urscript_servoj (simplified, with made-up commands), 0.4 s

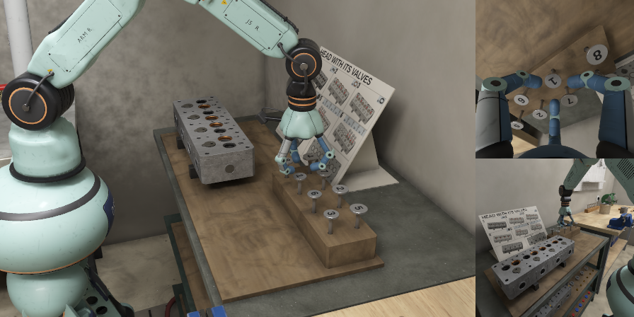R joints 19 36 88 3 52 -47, 526 -179 132, 0 1 -100, 90 44 0, 43, tips 0 -30 133, 26 15 133, -26 15 132. Torso joints 313. Base. Camera 147 -1128 681, 21 86 -45, 97 -26 -4
servoj([0.3296, 0.6323, 1.5321, 0.0461, 0.9033, -0.8159])
rq_move(178)
set_thumb([0.000, -0.030, 0.133])
set_index([0.026, 0.015, 0.133])
set_middle([-0.026, 0.015, 0.132])
set_torso([0.313])
set_base([0.000, 0.000, 0.0000])

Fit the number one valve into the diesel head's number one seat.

servoj([0.3323, 0.6644, 1.5418, 0.0481, 0.8613, -0.8217])
rq_move(198)
set_thumb([0.000, -0.024, 0.132])
set_index([0.020, 0.012, 0.131])
set_middle([-0.020, 0.012, 0.131])
set_base([0.000, 0.000, 0.0002])
